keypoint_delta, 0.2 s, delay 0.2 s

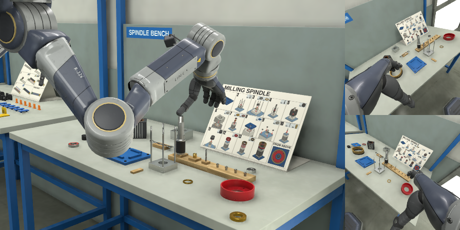R 57 231 1063, -30 94 17, 50 0 87, 96, tips 15 -36 106, 21 129 107, 4 130 108, -13 131 104, -31 125 84. L -441 228 1552, 17 94 -29, -86 0 -51, 96, tips 15 12 123, 21 -106 124, 4 -106 125, -13 -107 122, -28 -104 102. Base. Camera 1382, 0 22 98, 100 -1 0

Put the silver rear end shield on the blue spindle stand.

R498499502500500500500500500t499500500i500501500m500500501r500499500l501500499 L498501502500500500500500500 B549605502
